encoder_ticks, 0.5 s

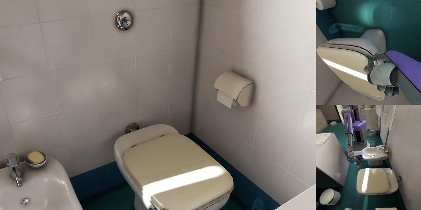R joints -29 54 172 95 -35 65, 600 456 423, 36 92 18, 6 17 -98, 0, tips 32 78 94, 29 109 116, 5 29 74, -8 26 69, -19 29 64. Torso joints 383. Camera 538 -154 1115, 7 86 -50, 100 -8 0
1713,2660,172,3123,1651,2784,0,32,78,94,29,109,116,5,29,74,-8,26,69,-19,29,64,383

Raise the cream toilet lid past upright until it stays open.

1710,2662,176,3151,1648,2763,0,32,78,94,29,111,115,5,29,75,-8,26,68,-18,29,64,382
